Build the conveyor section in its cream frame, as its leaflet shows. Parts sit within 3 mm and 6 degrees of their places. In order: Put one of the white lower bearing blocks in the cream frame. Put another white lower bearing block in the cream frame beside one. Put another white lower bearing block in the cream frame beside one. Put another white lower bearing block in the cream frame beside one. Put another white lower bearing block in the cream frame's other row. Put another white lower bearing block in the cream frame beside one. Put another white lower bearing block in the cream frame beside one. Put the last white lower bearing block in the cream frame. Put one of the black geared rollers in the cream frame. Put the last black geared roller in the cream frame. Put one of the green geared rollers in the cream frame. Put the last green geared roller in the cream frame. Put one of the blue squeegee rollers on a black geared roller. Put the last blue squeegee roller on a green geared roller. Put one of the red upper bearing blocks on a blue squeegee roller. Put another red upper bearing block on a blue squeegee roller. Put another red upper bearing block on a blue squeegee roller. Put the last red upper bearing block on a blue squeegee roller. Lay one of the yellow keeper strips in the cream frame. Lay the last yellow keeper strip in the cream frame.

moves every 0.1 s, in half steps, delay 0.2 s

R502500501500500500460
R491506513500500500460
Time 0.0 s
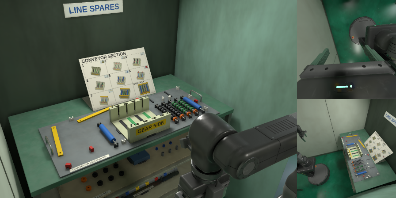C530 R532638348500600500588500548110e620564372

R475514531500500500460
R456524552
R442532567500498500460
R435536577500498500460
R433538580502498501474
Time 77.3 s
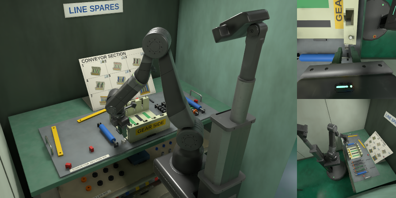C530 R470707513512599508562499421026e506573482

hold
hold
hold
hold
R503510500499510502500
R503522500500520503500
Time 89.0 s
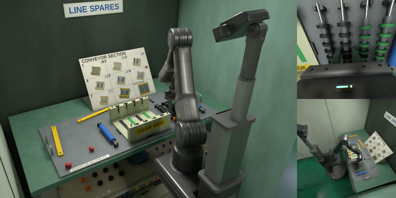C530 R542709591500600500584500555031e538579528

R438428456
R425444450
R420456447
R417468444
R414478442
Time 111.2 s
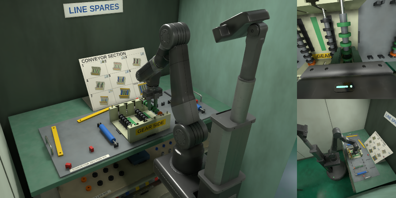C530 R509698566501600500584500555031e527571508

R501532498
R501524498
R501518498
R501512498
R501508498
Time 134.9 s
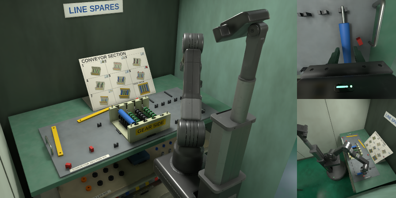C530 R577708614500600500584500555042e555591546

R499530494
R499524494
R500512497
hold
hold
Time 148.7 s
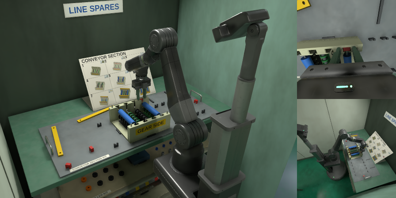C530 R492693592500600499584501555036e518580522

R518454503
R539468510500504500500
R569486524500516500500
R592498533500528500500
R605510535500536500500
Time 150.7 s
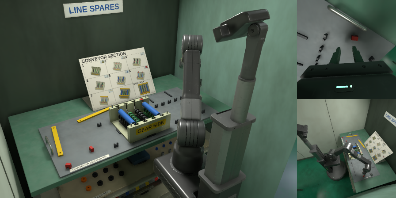C530 R581706623500600499589500455036e557595550

R517508504
hold
hold
hold
hold
hold
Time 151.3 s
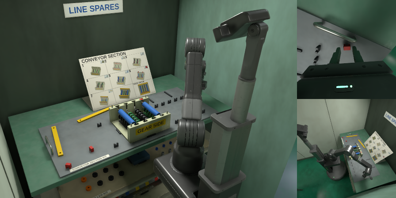C530 R586709624500600500587500451036e560598552

R495496497
hold
R498498496
hold
hold
R501510496500506500500
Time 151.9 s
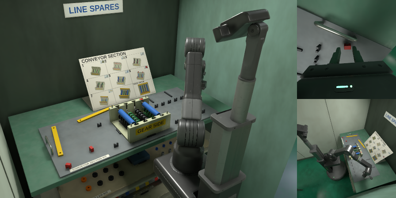C530 R585709624500600500587500452036e559598552

R500522493500512500500
R500528493
R501526496
R500516497
hold
hold
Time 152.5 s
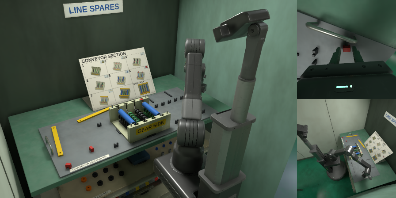C530 R586715623500600500585500447036e560600554

hold
R500498497502500501464
hold
hold
hold
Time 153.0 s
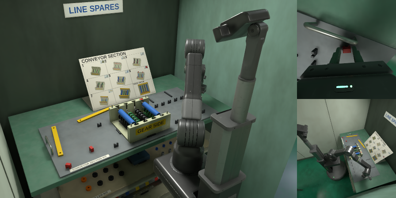C530 R586715623500600500585500447036e560600554

hold
hold
R495484494
R490462486500498500500
R476444468497490500500
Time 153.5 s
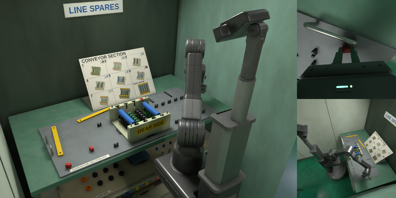C530 R585714623500600500585500447023e560599554

R458434449496478502500
R445434432493470503500
R438440425492466504500
R437448422490466503500
R436454421492464501500
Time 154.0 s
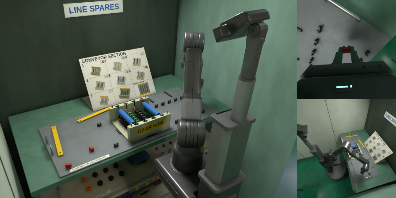C530 R574699610498600496594500465023e554586540

R434458417492464501500
R434462417492466501500
R434464417492466501500
R432466416490466500500
R433470414490466500500
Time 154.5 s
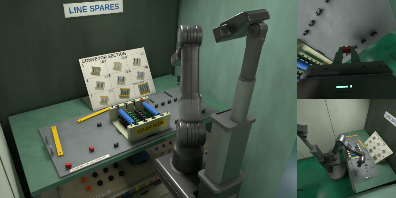C530 R555687586500599488600500500023e546574521

R433474414491466499500
R433478414491466499500
R432482416491466499500
R432488416491466499500
R432494413491466499500
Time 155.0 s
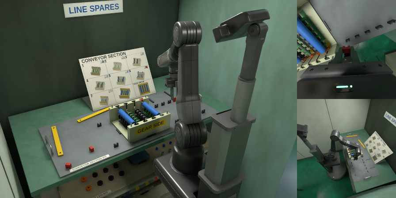C530 R539682566506598482596499529023e540568503

R435504418491468499500
R443518428494472498500
R456528447496480499500
R475530470497490500500
R491524489
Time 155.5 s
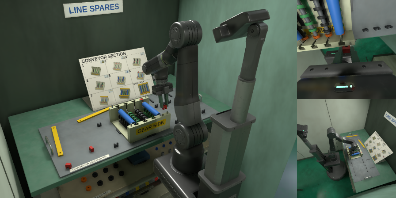C530 R523684546514597479584500553023e537566494

R500512497500500500500
hold
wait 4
R502500501
hold
hold
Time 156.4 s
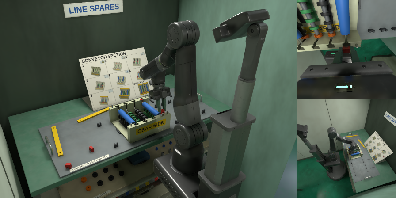C530 R522688545514597478584500555023e535566495

hold
R500510500
R500518500502500501500
R499514502505500503500
R499506502508500506500
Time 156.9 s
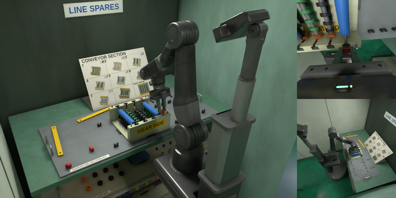C530 R522690545514597479584500555023e534567497

R500502500515500510500
R501502498523500516500
R501504498526500518500
R501506498524500514500
R501508498514500508500
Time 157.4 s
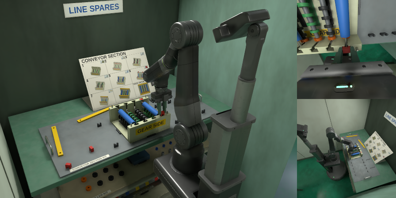C530 R522691545503600494584501555023e539565489

R500510497
R500508500
R500504500
hold
hold
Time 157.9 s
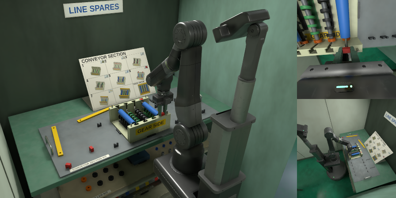C530 R522693545500600500584500555023e541564487

R500500500500500500513
hold
hold
hold
hold
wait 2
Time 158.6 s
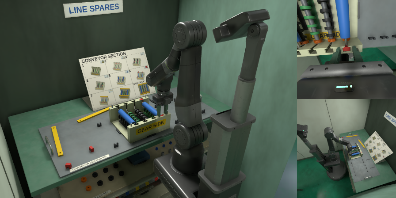C530 R522693545500600500584500555036e540565487

hold
R490480490
R473462479500502500500
R449460462500506500500
R426468448500510500500
R414478442499514502500
R410486440499516502500
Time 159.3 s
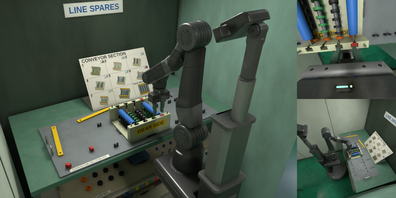C530 R512686538500600501586499551036e544564479

R412494438499518502500
R410498437499516502500
R410502437497516500500
R409504439497516500500
R412506438499518502500
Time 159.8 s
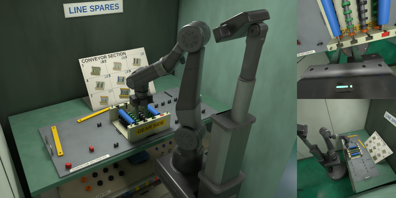C530 R488684521500600500593500538036e541564477

R412506438499518502500
R410510437499516502500
R409512439499516502500
R410514440499516502500
R410516440499516502500
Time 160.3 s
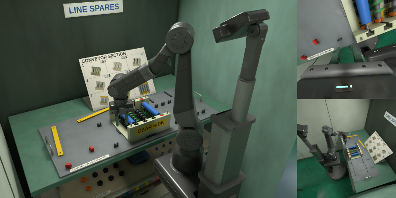C530 R464686505500600501597500523036e527566477

R412518438500518500500
R413518439500518500500
R412520441499516502500
R412524441499516502500
R415526440499516502500
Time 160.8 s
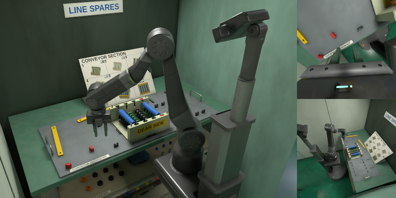C530 R440691488500600501600500508036e508571473

R416528442499516502500
R418532443499516502500
R419538445499516502500
R428544452499514502500
R441546459499512502500
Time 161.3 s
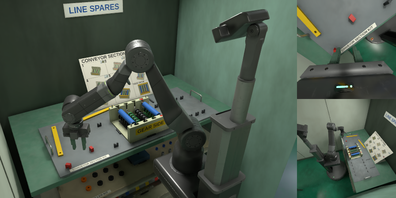C530 R417699473500600501600500493036e489582466

R463542472
R482532487
R497516498
hold
hold
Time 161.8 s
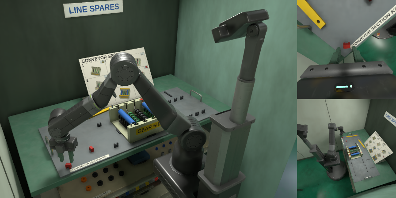C530 R408709466500600500599500487036e479590462

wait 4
R503498502
hold
hold
hold
R502512501
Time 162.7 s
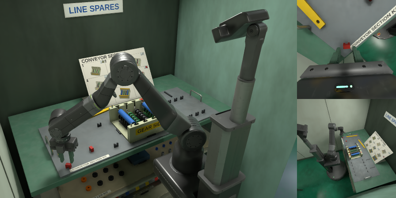C530 R408709467500600500599500488036e479590462

R502526501
R502530501
R503526502
R503516502
hold
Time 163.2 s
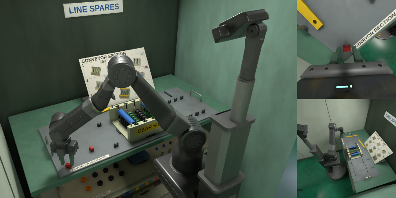C530 R408715467500600500599500488036e476593461

hold
R503498500500500500464
hold
hold
hold
hold
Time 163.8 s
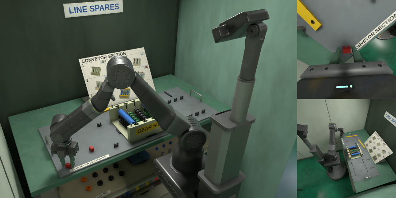C530 R408715467500600500599500488023e476593461

hold
R503494502
R513478509
R526458518498498499500
R548444533496490499500
R564438545494482501500
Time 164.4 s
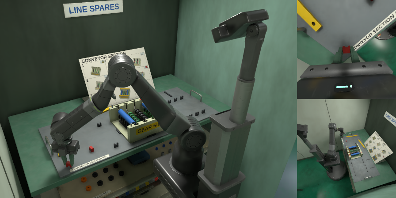C530 R411711469500600500599500488023e479590463

R574438552493478500500
R577444554491478499500
R578448557491480499500
R579450555493480500500
R580452556494478498500
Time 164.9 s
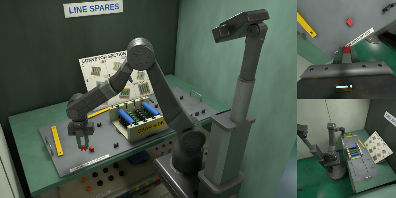C530 R430696482500600492600500506023e498576472

R582456557492478497500
R584458558492478497500
R584460558492478497500
R585464560492478497500
R585468560492480497500
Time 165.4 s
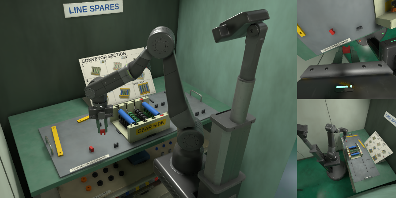C530 R451684497504599486596500527023e517568479

R588474562493480495500
R588478562495478497500
R590490563493478495500
R587502561495480494500
R573524553496482495500
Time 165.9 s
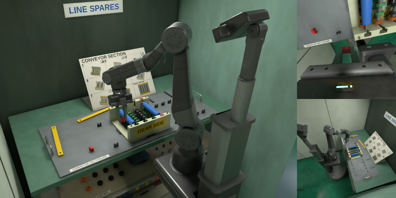C530 R475678513509598480589501545023e530565482

R555542541496484495500
R533544523498490496500
R513536509
R503520502
R502506501
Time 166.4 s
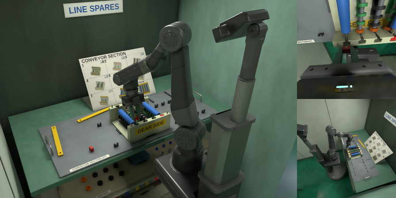C530 R487687522515596478584500555023e526567487

hold
hold
R500508500
R500518500
R500516500503500502500
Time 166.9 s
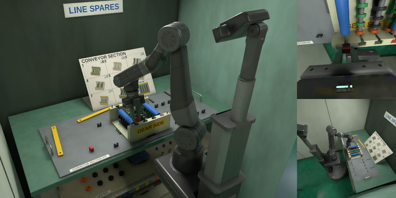C530 R487688522515597478584500554023e525567488

R500508503508500506500
R502502501516500511500
R501500498523500516500
R501502498526500518500
R501506498523500516500
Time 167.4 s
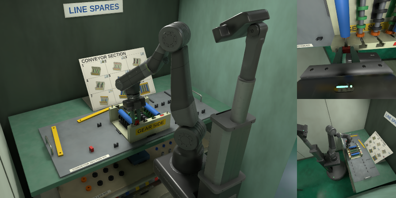C530 R487691522507599489584500554023e529566485

R501508498513500509500
R503510500
R502508501
hold
hold
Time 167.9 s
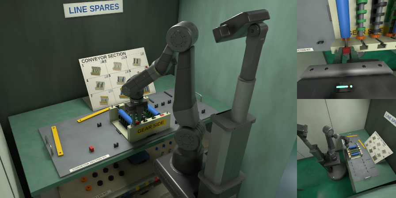C530 R487693522500600500584500554023e533565482

hold
R500500500500500500513
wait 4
R503498500
hold
hold
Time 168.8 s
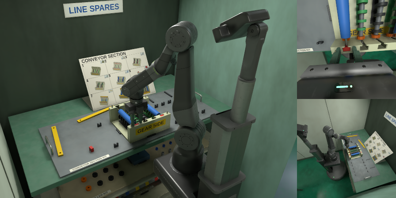C530 R487693522500600500584500554036e533565482

hold
hold
R500500500
hold
hold
R501500498
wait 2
R500478500
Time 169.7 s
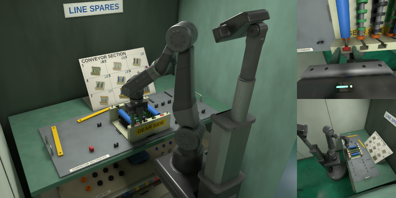C530 R487693522500600500584500554036e533565482

R498456499
R489454495502502501500
R478466490500506500500
R464482485500518500500
R457494482500528500500
R452502478500534500500
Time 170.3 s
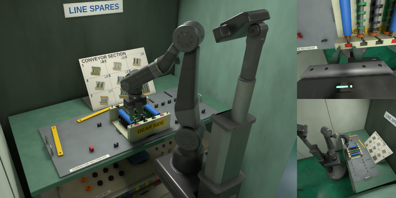C530 R484684520500600500586500551036e538564478

R447508478500536500500
R446512477500538500500
R447514475499538502500
R447514475499538502500
R448516476499538502500
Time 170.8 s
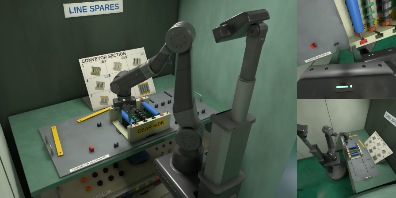C530 R470686514500600500598499521036e528566480

R447518478500538500500
R447518478500538500500
R447520478499538502500
R450522477499540502500
R452522478500540500500
